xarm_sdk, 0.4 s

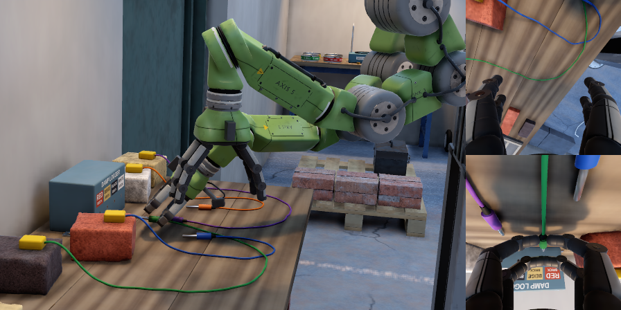R 562 142 34, 66 6 -75, -9 100 0, 8, tips 18 -12 130, 18 12 130, -18 5 130, -18 -5 130. L 383 366 166, 3 -1 -100, -88 -47 -2, 126, tips 18 74 147, 18 -74 147, -18 -74 147, -18 74 147. Base. Camera 169 1551 516, 16 -96 -23, -98 -17 4
right.set_servo_cartesian([562.1, 142.0, 34.1, 179.7, 41.4, -175.0])
right.set_gripper_position(54)
right.move_thumb(18.4, -11.8, 130.3)
right.move_index(18.4, 12.2, 130.5)
right.move_middle(-18.4, 5.2, 129.7)
right.move_ring(-18.4, -4.9, 130.0)
left.set_servo_cartesian([383.1, 365.9, 166.3, -179.0, -1.2, -61.9])
left.set_gripper_position(850)
left.move_thumb(18.4, 74.0, 146.6)
left.move_index(18.4, -74.1, 146.5)
left.move_middle(-18.4, -74.1, 146.5)
left.move_ring(-18.4, 74.1, 146.5)
base.move(0.0, 0.0, 0.0)

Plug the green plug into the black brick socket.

right.set_servo_cartesian([597.6, 89.4, 45.5, 180.1, 40.0, -179.3])
right.set_gripper_position(0)
right.move_thumb(18.4, -0.4, 122.1)
right.move_index(18.4, -7.7, 117.5)
right.move_middle(-18.4, -13.8, 116.7)
right.move_ring(-18.4, 14.5, 116.3)
left.set_servo_cartesian([383.3, 365.7, 166.3, -178.9, -1.2, -61.9])
base.move(-0.1, 0.1, 0.0)
